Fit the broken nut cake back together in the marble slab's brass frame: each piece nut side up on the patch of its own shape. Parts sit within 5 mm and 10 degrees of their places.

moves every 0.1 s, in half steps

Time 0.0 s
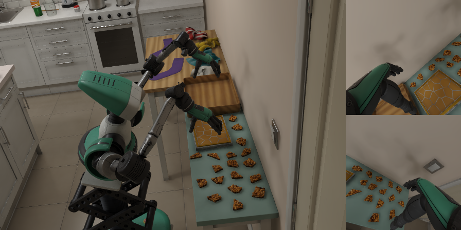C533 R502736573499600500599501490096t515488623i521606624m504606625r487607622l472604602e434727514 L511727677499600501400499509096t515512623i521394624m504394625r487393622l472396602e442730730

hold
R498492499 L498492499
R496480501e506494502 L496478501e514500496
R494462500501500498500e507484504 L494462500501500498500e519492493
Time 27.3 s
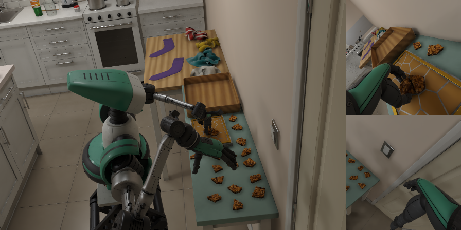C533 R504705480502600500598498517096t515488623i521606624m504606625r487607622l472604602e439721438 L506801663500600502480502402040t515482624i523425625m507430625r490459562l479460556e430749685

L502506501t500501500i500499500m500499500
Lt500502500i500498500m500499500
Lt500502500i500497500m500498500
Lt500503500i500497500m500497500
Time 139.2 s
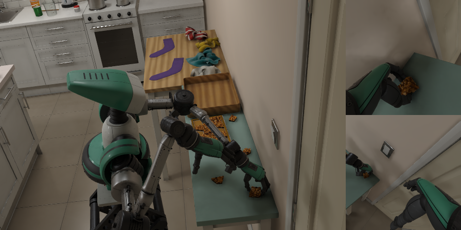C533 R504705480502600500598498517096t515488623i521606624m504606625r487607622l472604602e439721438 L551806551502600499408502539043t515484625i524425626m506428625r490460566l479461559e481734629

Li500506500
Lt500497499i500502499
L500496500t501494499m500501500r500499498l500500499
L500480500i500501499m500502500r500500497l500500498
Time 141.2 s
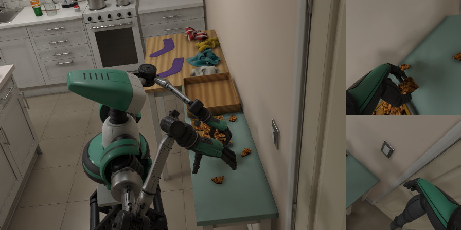C533 R504705480502600500598498517096t515488623i521606624m504606625r487607622l472604602e439721438 L520793625503600499402503518038t515482624i524428626m506429625r490459562l479460556e436723687

L447502626501490502500t500496499i499504499m500502499e380510534
L449500627500490500500
L449498627500490500500
L447502626502488501500
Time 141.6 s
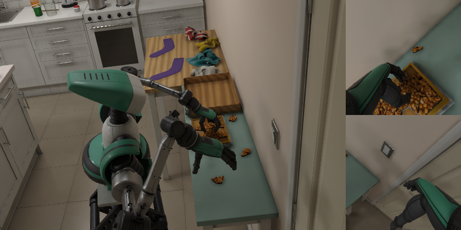C533 R504705480502600500598498517096t515488623i521606624m504606625r487607622l472604602e440721438 L508793654502600500400502509037t515482624i523428625m506430625r490459562l479460556e411726693

L448502624502488501500
L451504621500490500500
L452508615499490502500
L462512595502492501500
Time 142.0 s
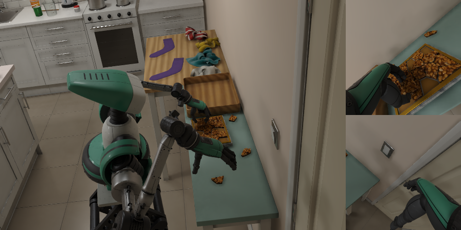C533 R504705480502600500598498517096t515488623i521606624m504606625r487607622l472604602e440721438 L498794679502600499400502501037t515481624i523429625m506430624r490459562l479460556e392729691

L471514571502494501500
L484510543e483506493
L491506523e488506497
Le498502499
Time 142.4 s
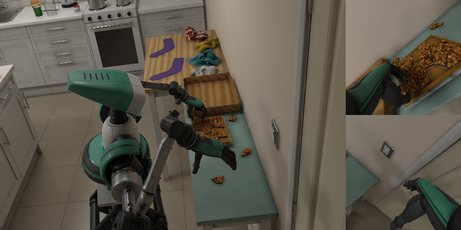C533 R504705480502600500598498517096t515488623i521606624m504606625r487607622l472604602e439721438 L494796687502600500400502500037t515481624i523429625m506430624r490459562l479460556e387730689

L500502500500498500500
L501500498
hold
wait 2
L501502498
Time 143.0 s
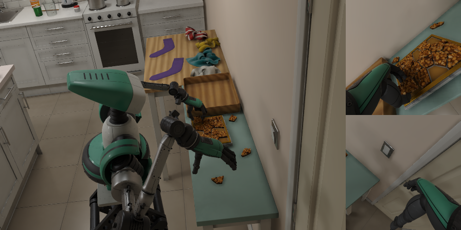C533 R504705480502600500598498517096t515488623i521606624m504606625r487607622l472604602e439721438 L494797687502600500400502499037t515481624i523429625m506430624r490459562l479460556e387730689

L501506496500498500500
L501508498
L500506500t501497500i500502500m500501500
L500504500t500499500i500501500
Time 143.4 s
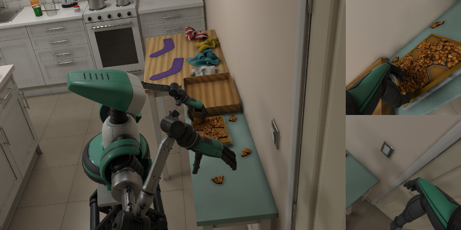C533 R504705480502600500598498517096t515488623i521606624m504606625r487607622l472604602e439721438 L495798687502600500400502498037t515481624i523429625m506430624r490459562l479460556e388730689

L500502500t500501500i500499500m500499500
Lt500501500i500499500m500498500
L500500500t500502500i500498500m500497500
Lt500503500i500497500m500497500
